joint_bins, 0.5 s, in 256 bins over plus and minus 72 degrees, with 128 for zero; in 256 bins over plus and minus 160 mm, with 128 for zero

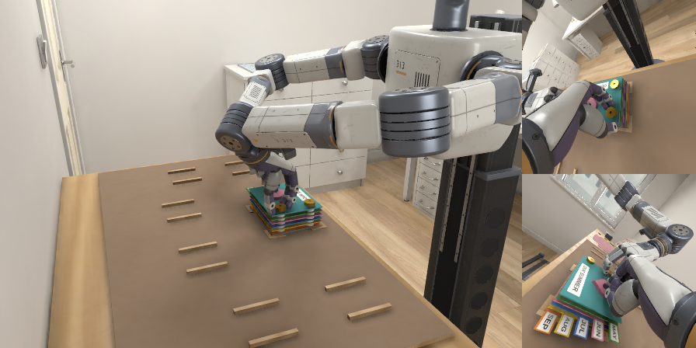R joints 73 51 -92 107 141 -33 -75, 461 -34 76, 0 51 -86, 0 86 51, 0, tips 21 44 81, 17 51 125, 6 43 75, -10 40 66, -22 39 60. L joints 92 24 -102 81 131 -83 -99, 481 52 74, 1 0 -100, 87 50 0, 31, tips 14 -23 125, 24 -68 125, 6 -69 125, -10 -40 66, -21 -39 59. Torso joints 670. Base. Camera 815 876 518, -31 -87 -39, -94 34 -2

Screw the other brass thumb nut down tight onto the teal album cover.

128 128 128 128 128 128 128 0 128 128 128 128 128 128 128 128 128 128 128 128 128 128 128 143 152 108 167 106 199 225 75 128 128 128 127 127 129 128 127 129 128 128 128 128 128 128 129 128 128 128
